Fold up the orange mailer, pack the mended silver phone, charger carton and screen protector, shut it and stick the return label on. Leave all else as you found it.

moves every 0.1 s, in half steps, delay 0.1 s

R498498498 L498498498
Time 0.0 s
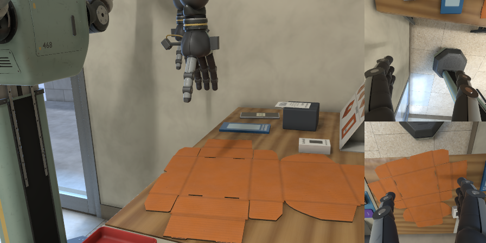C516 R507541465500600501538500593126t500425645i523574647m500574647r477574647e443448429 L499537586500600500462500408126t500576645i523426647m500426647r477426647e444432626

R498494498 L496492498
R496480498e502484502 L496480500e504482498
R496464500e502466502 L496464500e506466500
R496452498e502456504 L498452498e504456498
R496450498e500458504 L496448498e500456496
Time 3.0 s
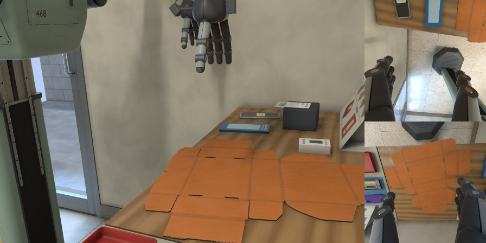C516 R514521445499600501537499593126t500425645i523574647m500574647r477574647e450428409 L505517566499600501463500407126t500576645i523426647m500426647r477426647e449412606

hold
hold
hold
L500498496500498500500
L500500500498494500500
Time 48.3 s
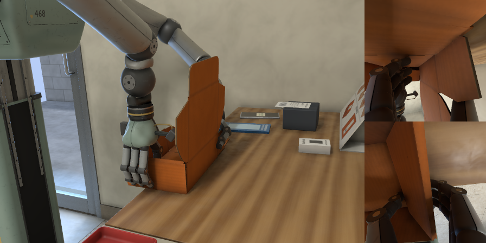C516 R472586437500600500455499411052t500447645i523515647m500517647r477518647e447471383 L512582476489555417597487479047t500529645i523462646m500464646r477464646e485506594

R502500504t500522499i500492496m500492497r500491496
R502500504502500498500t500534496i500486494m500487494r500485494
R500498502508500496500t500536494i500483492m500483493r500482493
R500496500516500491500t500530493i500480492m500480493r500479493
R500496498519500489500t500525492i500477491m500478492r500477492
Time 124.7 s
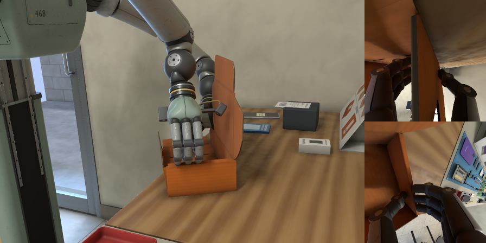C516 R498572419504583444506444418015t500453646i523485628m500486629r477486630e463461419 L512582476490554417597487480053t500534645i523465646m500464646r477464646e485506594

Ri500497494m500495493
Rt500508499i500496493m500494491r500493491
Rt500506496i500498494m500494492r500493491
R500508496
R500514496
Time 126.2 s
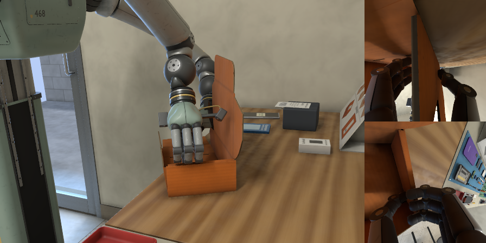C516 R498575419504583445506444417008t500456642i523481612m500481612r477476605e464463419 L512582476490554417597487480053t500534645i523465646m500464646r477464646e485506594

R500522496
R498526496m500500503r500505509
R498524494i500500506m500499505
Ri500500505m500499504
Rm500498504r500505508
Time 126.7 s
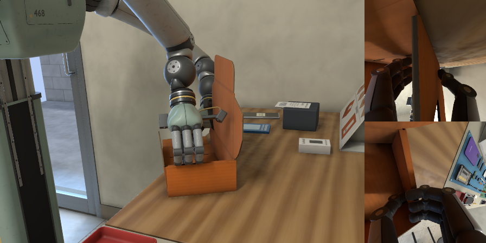C516 R498576419505584445506445417007t500456642i523480610m500481611r477479610e463463419 L512582476490554417597487480053t500535645i523465646m500464646r477464646e485506593

Rt500505500i500501506m500499504r500507510
Rt500505499i500502506r500508511
R488522497496504502500 L488530507
R474522500496512502500 L488526507
R460520500496518502500i500500502m500501502r500500502 L488524507
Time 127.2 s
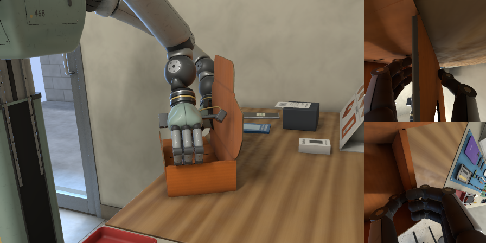C516 R497576420502584445503445416003t500459642i523481612m500480612r477482613e464464419 L512582476490554417597487480053t500534645i523465646m500464646r477464646e485506594

R450520501496518502500t500503499i500501504m500502504r500498502 L488522507
R448518503496516502500i500501506m500504506r500496501e503516510 Lt500500499
R452516505498518502500i500503507m500505509r500496502e503504518
R452516507498518502500i500504508m500506509e505498524 L490522507e498504498
R452516509498518502500i500505508m500506509e506498526 Lt500498500
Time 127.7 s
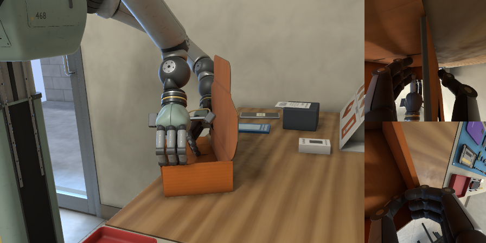C516 R487576422493583445488445417001t500462641i523480612m500481614r477479616e464463420 L512582476490554417597487479054t500536645i523466647m500464646r477464646e485506594

R452516509498518502500e505502524 Lt500497500
R453516513498518504500e503512510 Lt500499500
R453516513498518504500e502516508
R453516515500518504500e503508516
R453516517500518502500i500497499m500496494r500504498e503506514
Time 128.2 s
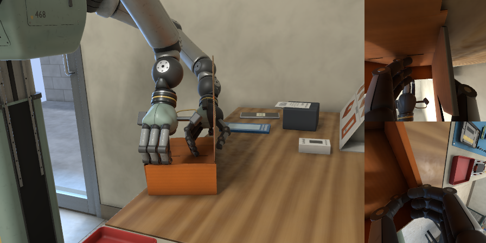C516 R478576425484583446475444421004t500462641i523483615m500484617r477479616e464461424 L511582475490554416597487480052t500534644i523464648m500464646r477464646e485506594

R455516519500518502500i500496498m500493491r500507500e503514510
R455516521500518504500i500494497m500492488r500508501
R457514523500518504500i500494498m500493490r500508501
R467508520500512504500i500495501m500497496r500505503
R483496511i500498503m500502504r500502505e501494512
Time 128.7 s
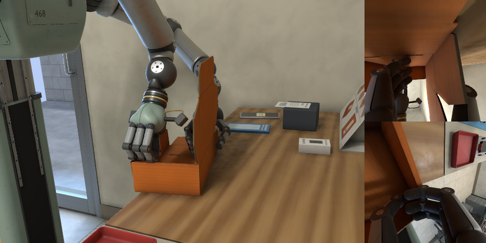C516 R469576430475583450462444426000t500462641i523478612m500475605r477485612e464462424 L511582476489554416597487479052t500534644i523462648m500464646r477464646e485506594

R494486508e501478522
R501480512i500504500m500505507r500495500e501476524
R503482510i500504500r500493498e501484516
Rr500495497e500496508
R500498500r500499499
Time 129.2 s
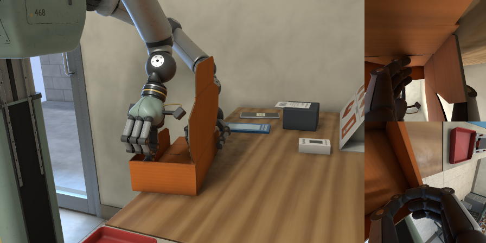C516 R469573432474582449463443426000t500462641i523480614m500480613r477480614e464457427 L511582476489554417597487479052t500534644i523461648m500464646r477464646e485505594

hold
Rt500497501i500503504m500504505r500504504
R506496506506504496500t500476504i500551533m500551534r500552533
R517488517518510491500t500480504
R523484523523516487500t500487502m500544523
R523484523523518485500t500496500
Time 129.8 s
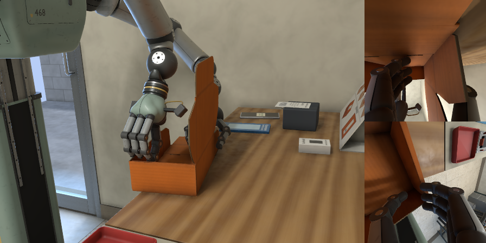C516 R472571435476587458457451424056t500446645i523520645m500520645r477520644e463454421 L511582476489554417597487479052t500534644i523461648m500464646r477464646e485505594

R525488523523518483500t500499500
R525496523523518483500t500501500
R523502523521520483500t500504500
R521504523521520485500t500508500
R521508521521520483500t500511500
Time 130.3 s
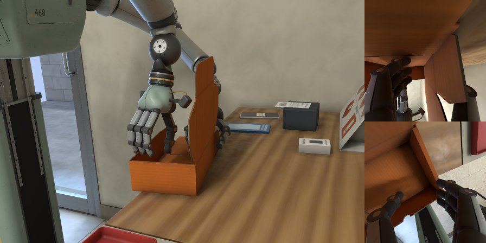C516 R479570442485597480437475426069t500445645i523531647m500531646r477532647e459452407 L511582476489554417597487479052t500534644i523461648m500464646r477464646e485505594

R521516519519520483500t500513500
R519532517517518483500t500513500
R515552511515514487500t500512500
R510566505509510489500t500500499r500499500
R506568502506506492500t500507499i500496499m500496499r500495499
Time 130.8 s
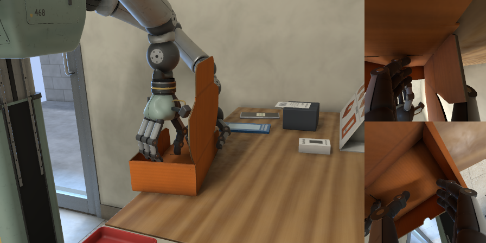C516 R484579446496600497424495435053t500461645i523531647m500532646r477532647e456462399 L511582476489554417597487479052t500534644i523461648m500464646r477464646e485505594

R502560502t500502500i500501500m500501500r500500501e497558490 Le498506500
R500542500502500498500t500505500i500501500r500501500e498550492
R500524500t500503500i500501500m500500501r500501500
Rt500508499i500497500m500496500r500497500
Rt500509499i500496500r500496500
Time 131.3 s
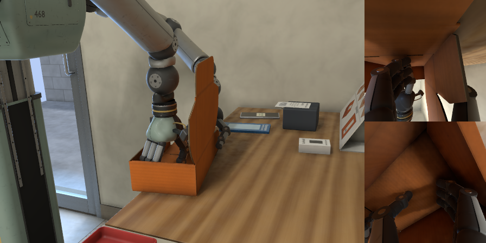C516 R485588447500600500423500436050t500464644i523531646m500531646r477531646e456470397 L511582476490554417597487479052t500534644i523462648m500464646r477464646e485506594

R496520496
Lt500503500i500499500m500501500r500501500
Rt500507499 L496516508504492496500t500504501i500502499m500499500r500499500
Rt500505500i500497500m500497500r500497500 L492502508504478496500
Rt500504500i500498500r500498500 L495494514508478498500t500502500i500502499
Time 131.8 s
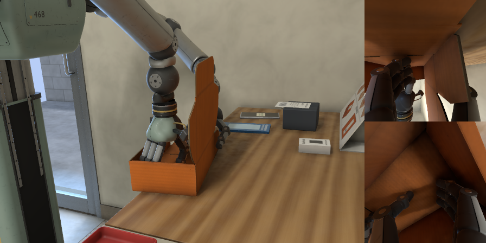C516 R485588447499600500423499436047t500466644i523530646m500531646r477531646e456470397 L511582476493555417598487484054t500536645i523464647m500464647r477464647e483506596

Rt500503500m500498500 L501488522510488499500t500501500
Rt500502500i500499500r500499500 L512490531514502503500
Rt500501500m500499500 L519498545523512509500i500499500
L523502549527516510500
Rt500500501 L519506549529518508500
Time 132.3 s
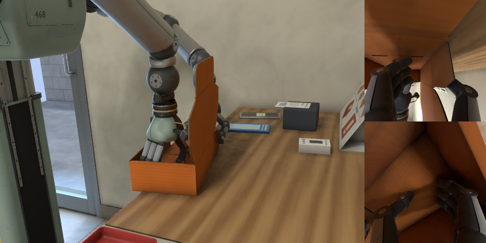C516 R486588447499600499423499436047t500467644i523531646m500531646r477531646e456470397 L513581485494566425599492485056t500537645i523465646m500464646r477464646e485500598

Rt500501501 L506506540524516507500
Rt500502500m500498500 L490504529518510503500
Ri500498500 L467504516510506501500
L444502505504504502500
L433502490
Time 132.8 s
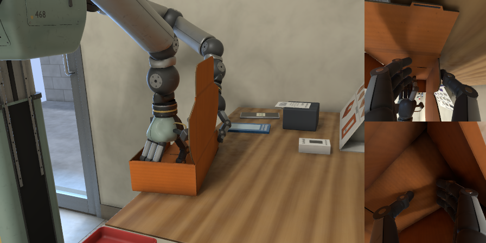C516 R486588447499600500423499436047t500467644i523531646m500531646r477531646e456470397 L510583494484577438597499475057t500538645i523464646m500464646r477464646e486497599

Rr500498501 L434502470
Rt500503500m500497500 L447500449
L460500432t500499500e520520459
L477500423e527520446
L498500426
